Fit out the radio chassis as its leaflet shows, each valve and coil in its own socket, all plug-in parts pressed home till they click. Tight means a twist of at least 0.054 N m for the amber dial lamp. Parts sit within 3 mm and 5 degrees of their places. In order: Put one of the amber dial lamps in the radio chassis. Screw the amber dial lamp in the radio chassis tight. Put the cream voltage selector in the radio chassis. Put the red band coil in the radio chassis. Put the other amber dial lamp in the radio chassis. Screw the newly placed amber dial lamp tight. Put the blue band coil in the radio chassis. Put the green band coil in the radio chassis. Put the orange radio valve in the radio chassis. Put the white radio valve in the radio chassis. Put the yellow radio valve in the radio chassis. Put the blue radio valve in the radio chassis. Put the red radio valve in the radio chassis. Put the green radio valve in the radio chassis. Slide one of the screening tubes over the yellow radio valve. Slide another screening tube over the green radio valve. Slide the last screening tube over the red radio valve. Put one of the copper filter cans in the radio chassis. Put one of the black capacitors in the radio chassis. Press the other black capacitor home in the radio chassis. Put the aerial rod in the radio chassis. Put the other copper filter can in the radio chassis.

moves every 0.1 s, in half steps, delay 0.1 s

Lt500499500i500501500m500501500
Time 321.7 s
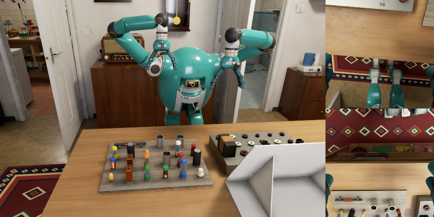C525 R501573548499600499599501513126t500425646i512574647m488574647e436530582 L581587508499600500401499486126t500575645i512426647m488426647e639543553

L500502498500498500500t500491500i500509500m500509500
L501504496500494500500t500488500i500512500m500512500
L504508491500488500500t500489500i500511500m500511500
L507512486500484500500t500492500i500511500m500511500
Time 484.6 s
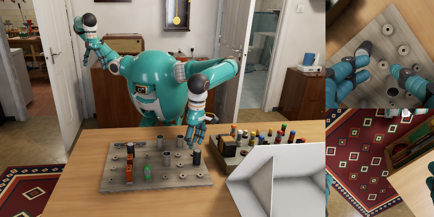C525 R408573558499600500589501455126t500425646i512574647m488574647e373530623 L531617428500600501440501420027t500522645i512479647m488478647e575560490

L397510465498504500500
L398510467498504500500
L400512466500504500500
L401516466
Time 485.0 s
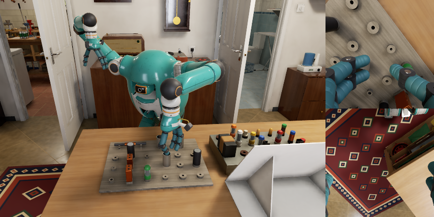C525 R408573558499600500589501455126t500425646i512574647m488574647e373530623 L509619421500600501438501421027t500522645i512479647m488478647e556561480

L413522471498502500500e407516481
L431526479e426512491
L459526485498502500500e453516495
L479524491
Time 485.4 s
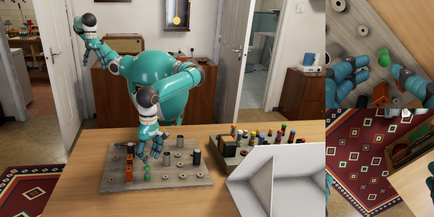C525 R407573558499600500589501455126t500425646i512574647m488574647e373530623 L491624415500600501437501422027t500522645i512479647m488478647e535565475

L491514496
hold
L500500500
hold
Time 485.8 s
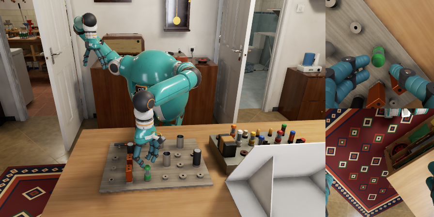C525 R408573558499600500589501455126t500425646i512574647m488574647e373530623 L489627414500600500437501423027t500522645i512479647m488478647e532567475

L502502500
L502510500
L502520500
L500528500
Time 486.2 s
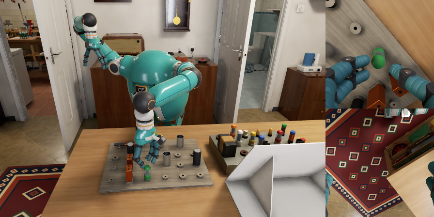C525 R408573558499600500589501455126t500425646i512574647m488574647e373530623 L490628414500600500437500423027t500522645i512479647m488478647e532568475

L500530502
L500526502
L500520500
L500512500
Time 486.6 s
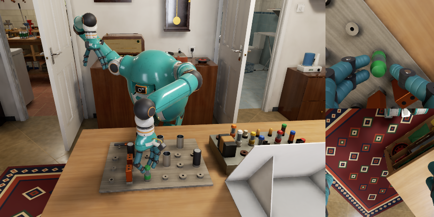C525 R407573558499600500589501455126t500425646i512574647m488574647e373530623 L490634414500600500437500423027t500522645i512479647m488478647e533570474

hold
hold
L500502498t500497501i500505500m500505500
Lt500496501i500506500
Lm500505500
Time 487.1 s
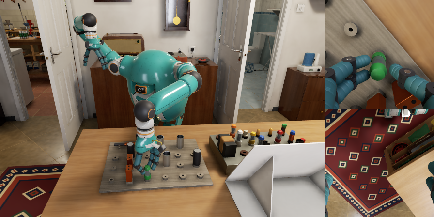C525 R408573558499600500589501455126t500425646i512574647m488574647e373530623 L490635414500600500437500423026t500522645i512479647m488479647e532571474

Lt500495500i500506500m500505500
L500500500t500494500i500506500m500505500
Lt500499500i500506500m500501500
L500490500t500494498i500505498m500505498
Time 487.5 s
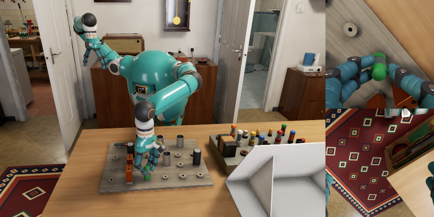C525 R408573558499600500589501455126t500425646i512574647m488574647e373530623 L490636414500600500437500423016t500517646i512486648m488484647e532571474

L502478500t500485493i500511495m500512495
L506460501t500476488i500516492m500518492
L517444504500502500500t500481491i500513494m500514494
L546438512i500514494m500515494
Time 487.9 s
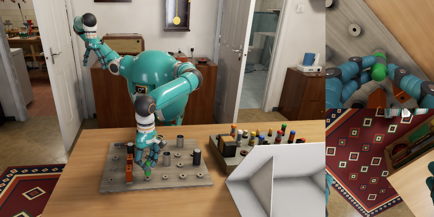C525 R407573558499600500589501455126t500425646i512574647m488574647e373530623 L491629414500600500437500423012t500516645i512487647m488485646e533569475

L574442517t500481492
L593452519
L598464522502502501500t500480491i500515493
L600476524502504500500m500516494
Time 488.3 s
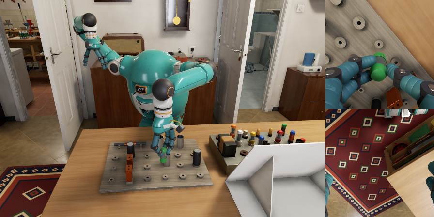C525 R408573558499600500589501455126t500425646i512574647m488574647e373530623 L507617418500600500436500423012t500516645i512487647m488485646e548562478

L602480523i500516493m500517493
L602482523500502500500t500479490e579486539
L604482525
L604482525t500478490i500517493m500518493
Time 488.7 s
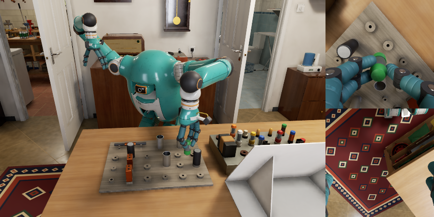C525 R407573558499600500589501455126t500425646i512574647m488574647e373530623 L530613423500600500434500425012t500516645i512487646m488485646e567559485

L602484523502502500500t500478489i500517492
L602484521m500519492
L604482523500502500500
L602482523500502500500t500477489i500518492
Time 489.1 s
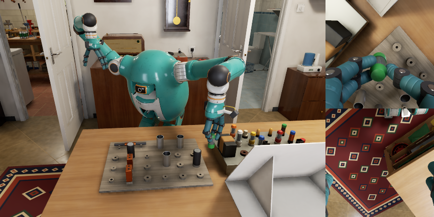C525 R407573558499600500589501455126t500425646i512574647m488574647e373530623 L553609429500600500433500425012t500515645i512487646m488485646e581559495

L604482523t500476488m500520491
L602482523502502500500i500519491
L602484523
L602484523500502498500
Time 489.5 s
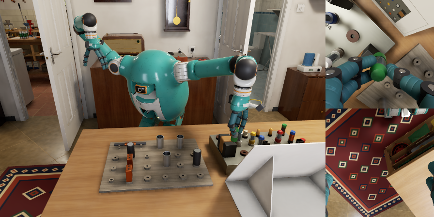C525 R408573558499600500589501455126t500425646i512574647m488574647e373530623 L576605434499600500432500426012t500515645i512488646m488485646e591560504

L604482523
L604482523500502500500
L602484523
L602484523500502498500
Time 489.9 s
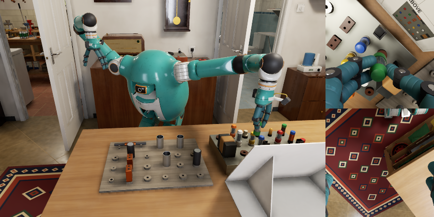C525 R408573558499600500589501455126t500425646i512574647m488574647e373530623 L599602439499600500431500427012t500515645i512488646m488485646e597561511

L602488523500502498500
L602502523502502500500
L597520520
L586546517500502498500
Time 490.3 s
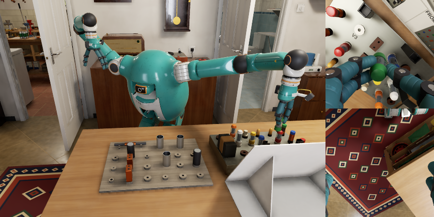C525 R408573558499600500589501455126t500425646i512574647m488574647e373530623 L621601445499600501430500428012t500515645i512488646m488485646e598562512

L569568514
L546574512500502498500
L522568507
L509554502
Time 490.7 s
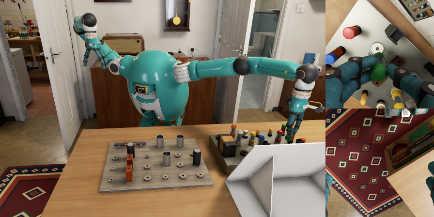C525 R408573558499600500589501455126t500425646i512574647m488574647e373530623 L634615448500600501429500429012t500515645i512488646m488485646e598563512

L504536499
L500518500
hold
hold
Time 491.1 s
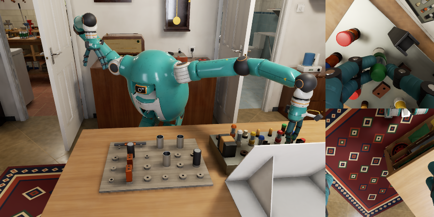C525 R408573558499600500589501455126t500425646i512574647m488574647e373530623 L635622448500600500429500429012t500515645i512488646m488485646e599564513

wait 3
L500500498
L500502498
L500502500500502500500
hold
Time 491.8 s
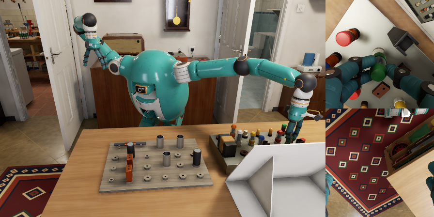C525 R407573558499600500589501455126t500425646i512574647m488574647e373530623 L635622448500600500429500429012t500515645i512488646m488485646e599564513

hold
hold
L500504500
L500510500
L500514500
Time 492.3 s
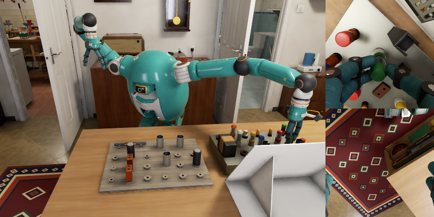C525 R407573558499600500589501455126t500425646i512574647m488574647e373530623 L635622448500600500429500430012t500515645i512488646m488485646e599564513

L500514500
L500510500
hold
hold
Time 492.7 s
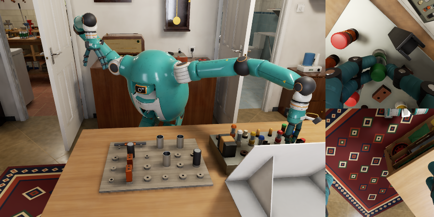C525 R408573558499600500589501455126t500425646i512574647m488574647e373530623 L635625448500600500429500430012t500515645i512488646m488485646e599564513

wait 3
L502498500
hold
L500498500
hold
hold
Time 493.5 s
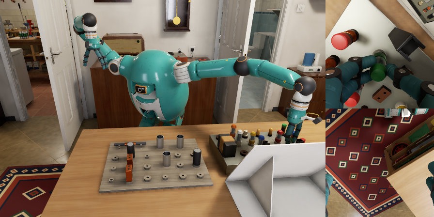C525 R407573558499600500589501455126t500425646i512574647m488574647e373530623 L635625448500600500429500430012t500515645i512488646m488485646e599564513

L500510500
L500520500
L500524500
L500530500502500500500
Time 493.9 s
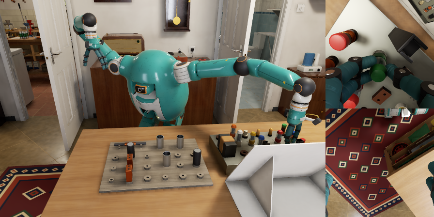C525 R407573558499600500589500455126t500425646i512574647m488574647e373530623 L635626448500600500429500430011t500515645i512488646m488486646e599564513

L502532500
L502526500
L502514500
L502500500
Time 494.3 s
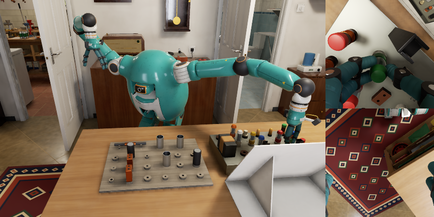C525 R407573558499600500589500455126t500425646i512574647m488574647e373530623 L635626448500600500429500430011t500515644i512488645m488486645e599564512

L502494500
L500492500
L500490500
hold
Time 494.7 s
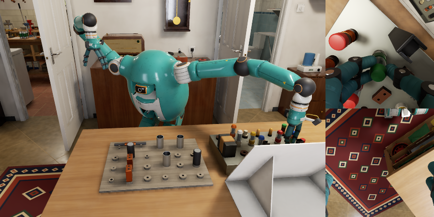C525 R408573558499600500589501455126t500425646i512574647m488574647e373530623 L635626448500600501429501430012t500515645i512488646m488485646e599564512

hold
L502494500t500487495i500510496m500511496
L502496500t500500499i500501500m500501500
Lt500501500i500498500m500499500
L500496500t500502500i500497500m500497500
